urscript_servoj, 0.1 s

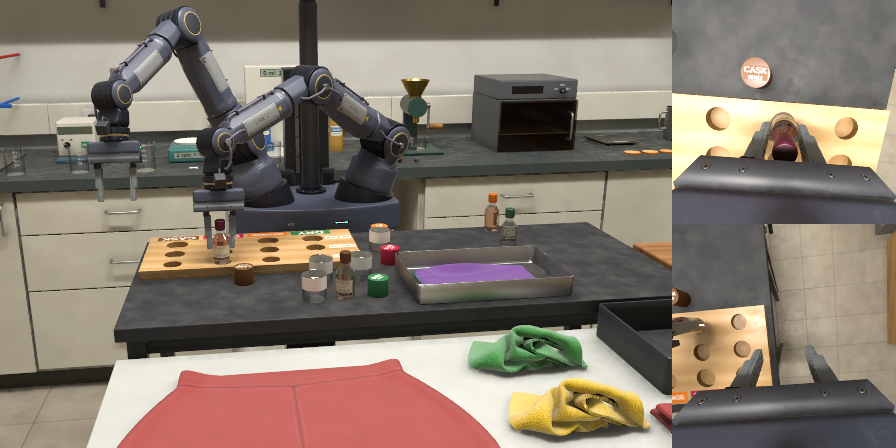R joints 29 9 -8 96 -7 51 -35, 404 -485 171, 25 0 -97, -1 -100 0, 59. L joints -56 76 -12 49 -10 64 54, 467 -260 69, 17 0 -98, -1 -100 0, 38. Torso joints 535. Base. Camera 2005 -223 550, -95 14 -28, 15 99 -1
servoj([0.5052, 0.1638, -0.1402, 1.6804, -0.1258, 0.8918, -0.6116]) # right
rq_move(118) # right
servoj([-0.9730, 1.3333, -0.2040, 0.8590, -0.1690, 1.1242, 0.9492]) # left
rq_move(166) # left
set_torso([0.535])
set_base([0.000, 0.000, 0.0000])

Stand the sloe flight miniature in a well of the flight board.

servoj([-0.9726, 1.3393, -0.2044, 0.8659, -0.1695, 1.1115, 0.9516]) # left
rq_move(175) # left
set_base([0.000, 0.000, -0.0001])
